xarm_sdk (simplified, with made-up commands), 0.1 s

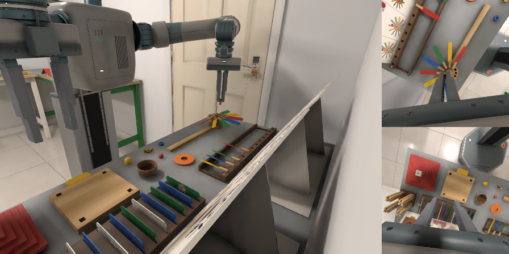R 443 -420 213, 0 0 -100, 0 100 0, 50. L 511 203 137, 0 0 -100, -88 -48 0, 7. Base. Camera 809 -586 356, -45 81 -39, 87 49 2
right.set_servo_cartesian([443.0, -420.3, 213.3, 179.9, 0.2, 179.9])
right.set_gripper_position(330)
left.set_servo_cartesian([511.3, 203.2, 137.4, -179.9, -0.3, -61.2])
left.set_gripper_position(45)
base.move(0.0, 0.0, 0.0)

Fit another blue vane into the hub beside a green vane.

right.set_servo_cartesian([442.9, -419.8, 213.4, 180.0, 0.2, 179.9])
left.set_servo_cartesian([481.9, 240.4, 118.5, -180.3, 0.0, -70.1])
left.set_gripper_position(1)
base.move(0.0, -0.1, 0.0)
